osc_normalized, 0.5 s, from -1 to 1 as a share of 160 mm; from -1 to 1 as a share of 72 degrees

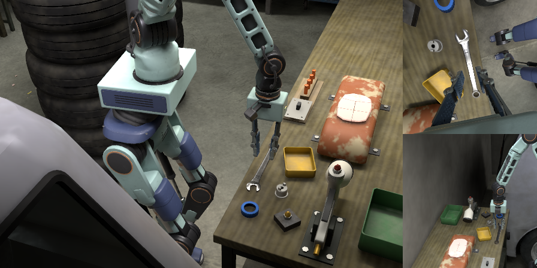R 371 -111 65, 0 -1 -100, -99 11 -1, 33. Base. Camera 495 -1119 899, -23 76 -61, 96 26 -4

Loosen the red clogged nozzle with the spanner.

[-0.001, -0.009, -0.044, 0.004, -0.003, -0.022, 0.52, 0.000, 0.000, 0.000]
